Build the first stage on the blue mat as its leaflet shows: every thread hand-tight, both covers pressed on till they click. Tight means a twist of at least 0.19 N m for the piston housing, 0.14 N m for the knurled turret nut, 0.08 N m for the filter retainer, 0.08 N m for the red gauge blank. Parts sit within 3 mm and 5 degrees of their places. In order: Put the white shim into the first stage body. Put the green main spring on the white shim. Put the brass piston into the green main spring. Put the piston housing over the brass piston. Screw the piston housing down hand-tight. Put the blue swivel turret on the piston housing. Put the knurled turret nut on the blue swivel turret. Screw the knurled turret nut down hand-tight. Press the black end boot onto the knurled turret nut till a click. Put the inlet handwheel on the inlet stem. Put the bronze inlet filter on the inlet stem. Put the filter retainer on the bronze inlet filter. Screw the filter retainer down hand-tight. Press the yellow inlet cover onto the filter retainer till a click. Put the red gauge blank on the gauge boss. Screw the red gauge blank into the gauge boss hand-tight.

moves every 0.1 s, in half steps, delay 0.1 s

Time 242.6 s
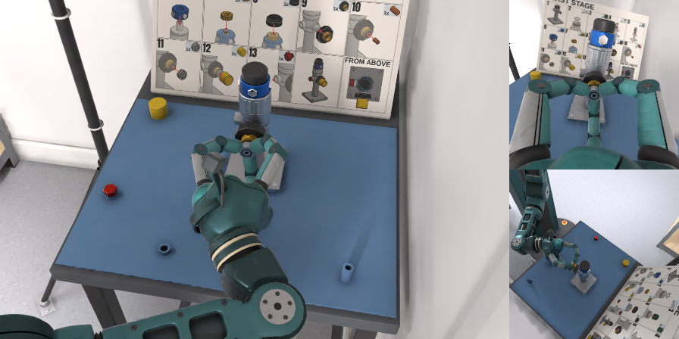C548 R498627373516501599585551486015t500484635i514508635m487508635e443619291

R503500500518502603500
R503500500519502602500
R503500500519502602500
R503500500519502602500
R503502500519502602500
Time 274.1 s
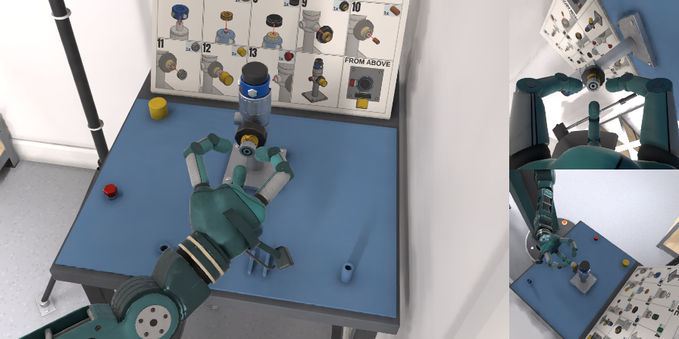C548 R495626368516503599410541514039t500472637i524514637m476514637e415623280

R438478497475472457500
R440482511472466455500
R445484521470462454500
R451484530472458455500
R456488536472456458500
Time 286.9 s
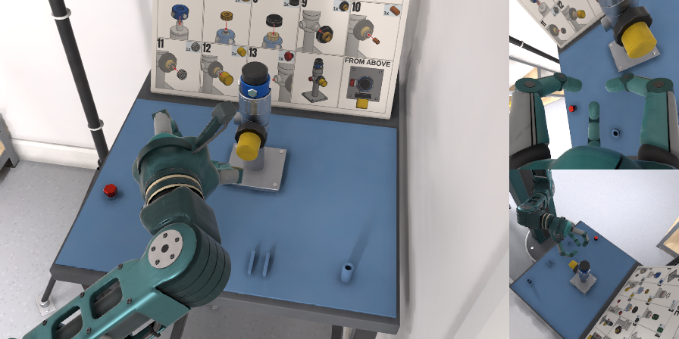C548 R476630368498568573537568437039t500472636i524514636m476514636e428629287

R433514514438500502500
R432520515437498499500
R431526517440494498500
R431534517445486495500
R434538512452480493500
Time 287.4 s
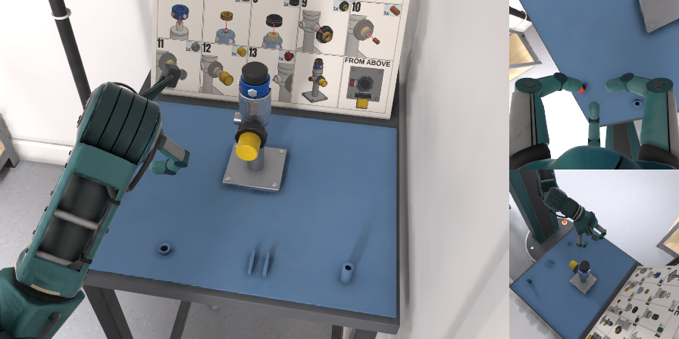C548 R457637371496597524541523412039t500472636i524514636m476514636e434626300

R451534507465482493500
R469530504479486494500
R487520500491490498500
R496512499
hold
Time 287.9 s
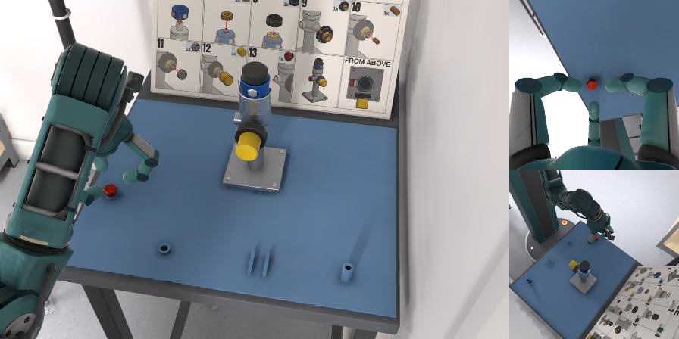C548 R448645371500600500553500415039t500472636i524514636m476514636e432624308

R500502500500500500500
hold
hold
R497510500t500504500i498499500m502499500
R494520501t500506500i496498500m504498500
R493524499m504498500
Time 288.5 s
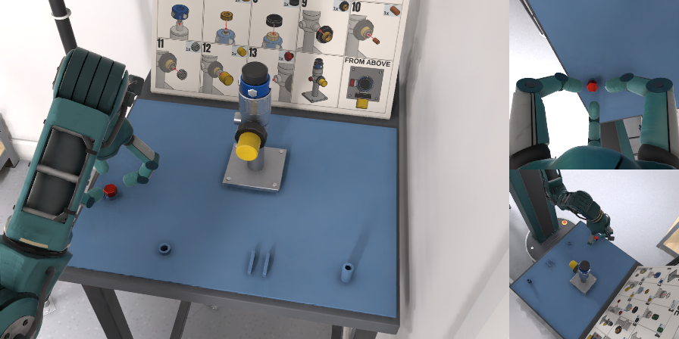C548 R448647371500600500553500415037t500474636i523513636m477513636e432625308

R496522502t500501500i498499499m502499499
R499518502t500504498i493496496m507496496
R500514500t500498500i499500500m501500500
Rt500502499i496498499m505497499
Rt500499501i502501502m498501502
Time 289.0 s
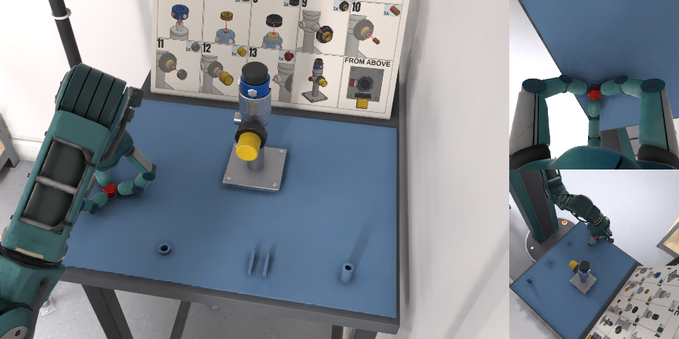C548 R447652372500600500553500415026t500477635i518510635m482510635e430626305

R500500500t500500501
hold
Rt500502501i499499501m502499501
Rt500505501i496498501m504498501
Rt500505500
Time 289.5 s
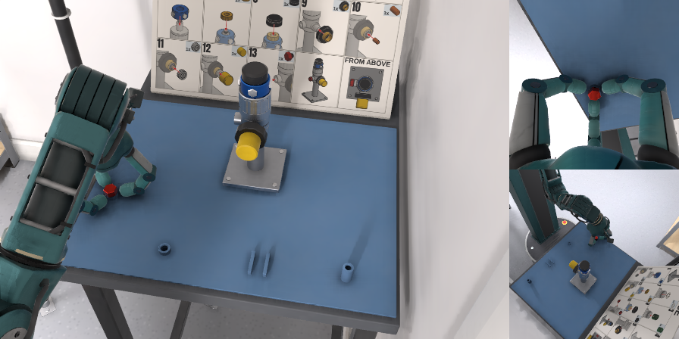C548 R447652372500600500553500415026t500479637i518511636m482510637e430626305

Rt500505500i496497500m505497500
Rt500504500i495497500m505497500
Rt500501500i498499500m501500500
Rt500500498i497498497m503498497
Rt500502497i495497495m506497495
Rt500502498i497498497m504498497
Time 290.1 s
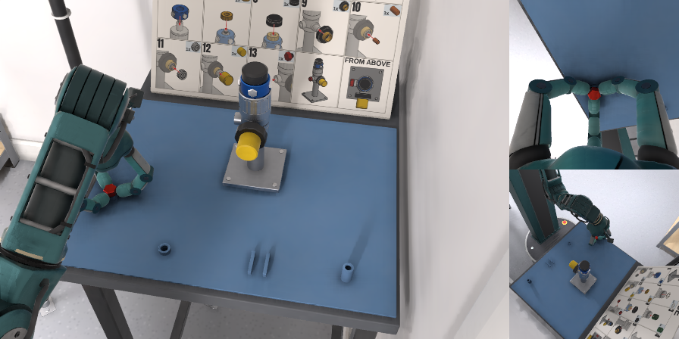C548 R447651372500600500553500415016t500483636i514508637m486508637e430626305

hold
hold
R500488500
R502478501
R502476507499498492500
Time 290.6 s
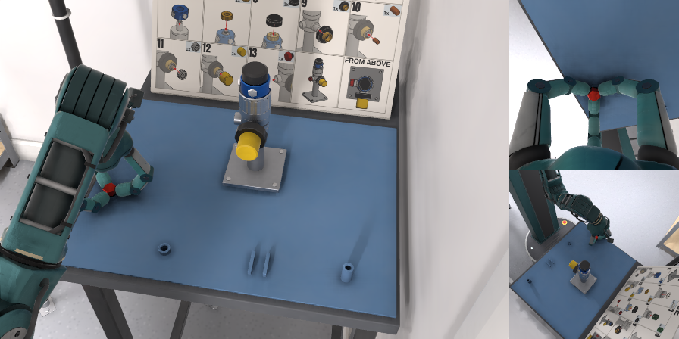C548 R447651372500600500553500415016t500483636i514508636m486508636e430626305

R504482511495494481500
R508482522489490466500
R516478531484484452500
R524476534478480444500
R530476534475480442500i497498498m503497498
